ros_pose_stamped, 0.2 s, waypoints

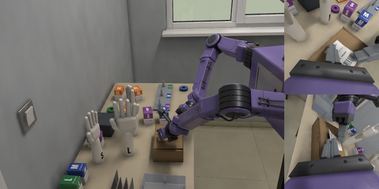R 452 -159 93, 62 70 -36, 61 -15 77, 5. L 532 -134 86, 31 -67 -67, -91 -42 0, 0. Base. Camera 668 965 896, -5 -88 -47, -99 9 -6
right_pose: {position: {x: 0.4521, y: -0.1587, z: 0.0928}, orientation: {x: 0.506, y: 0.650, z: 0.566, w: 0.039}}
right_gripper: {position: 0.0046}
left_pose: {position: {x: 0.5325, y: -0.1342, z: 0.0862}, orientation: {x: 0.770, y: -0.495, z: 0.341, w: 0.216}}
left_gripper: {position: 0.0000}
base: {forward: 0.0000, left: 0.0000, turn_left: 0.000}

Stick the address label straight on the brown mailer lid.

right_pose: {position: {x: 0.4541, y: -0.1589, z: 0.0936}, orientation: {x: 0.507, y: 0.650, z: 0.566, w: 0.038}}
right_gripper: {position: 0.0153}
left_pose: {position: {x: 0.5319, y: -0.1344, z: 0.0803}, orientation: {x: 0.771, y: -0.496, z: 0.336, w: 0.214}}
base: {forward: 0.0001, left: 0.0000, turn_left: 0.000}
